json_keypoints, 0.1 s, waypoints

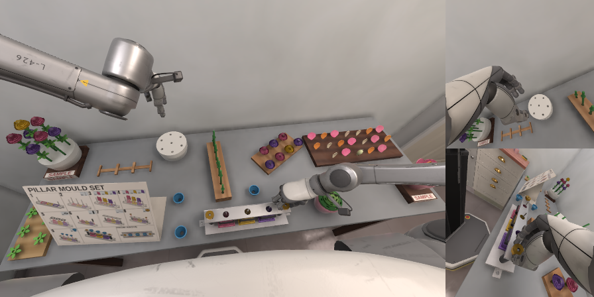R 306 -262 117, -1 -1 -100, 13 99 -1, 22, tips 15 31 134, 26 68 136, 7 70 136, -12 47 60. L 583 140 383, 0 0 -100, -98 -17 0, 40, tips 14 -23 134, 25 -79 136, 6 -79 135, -11 -43 71. Base. Head -6 55. Camera 124 -8 786, 56 -6 -82, -11 -99 0
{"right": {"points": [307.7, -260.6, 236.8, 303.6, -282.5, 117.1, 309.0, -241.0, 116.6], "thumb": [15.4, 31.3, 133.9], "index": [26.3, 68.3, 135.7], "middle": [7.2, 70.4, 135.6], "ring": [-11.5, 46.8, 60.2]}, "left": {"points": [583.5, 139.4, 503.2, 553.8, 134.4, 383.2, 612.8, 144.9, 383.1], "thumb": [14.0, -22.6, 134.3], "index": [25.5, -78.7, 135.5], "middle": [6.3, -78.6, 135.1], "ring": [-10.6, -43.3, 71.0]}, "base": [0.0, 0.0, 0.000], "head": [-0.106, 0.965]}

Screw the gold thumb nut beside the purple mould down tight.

{"right": {"points": [306.5, -261.2, 237.0, 300.8, -274.9, 117.2, 310.6, -249.5, 116.9], "thumb": [17.0, 50.1, 128.6], "index": [24.1, 57.1, 132.3], "middle": [6.0, 58.3, 130.4], "ring": [-11.6, 46.8, 60.3]}, "left": {"points": [584.3, 140.4, 502.2, 554.5, 135.3, 382.2, 614.6, 145.1, 382.2], "thumb": [14.1, -22.6, 134.3], "index": [25.4, -79.3, 135.5], "ring": [-10.6, -43.0, 71.0]}, "base": [0.0, -0.1, -0.001], "head": [-0.096, 0.965]}
